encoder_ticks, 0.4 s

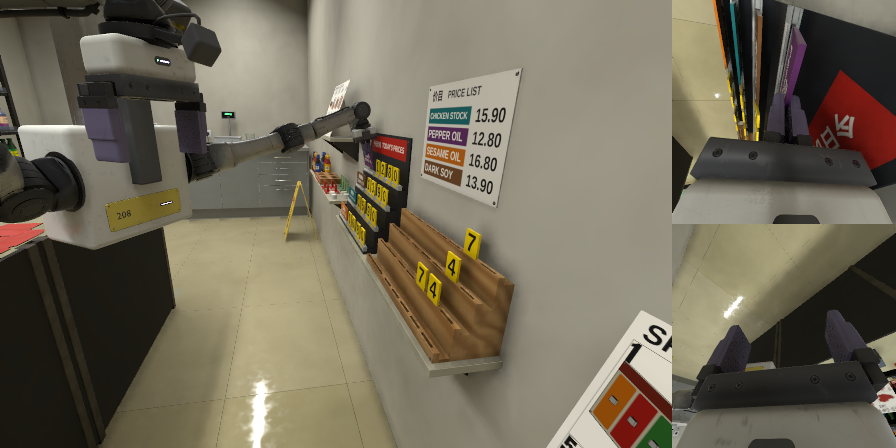R joints 141 41 -123 85 -54 97 -145, 519 -294 420, 0 0 -100, 0 -100 0, 94. L joints 112 70 -83 35 72 -99 85, 442 806 320, 19 12 -97, 83 52 22, 5. Torso joints 253. Base. Camera 849 -563 454, -35 88 -31, 93 38 2
3650,2513,647,3017,1430,3156,404,94,3325,2839,1105,2444,2869,919,3010,5,253,0,0,2048

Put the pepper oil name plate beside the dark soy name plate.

3650,2513,646,3018,1429,3155,404,94,3307,2863,1091,2485,2896,947,3033,6,254,0,0,2048
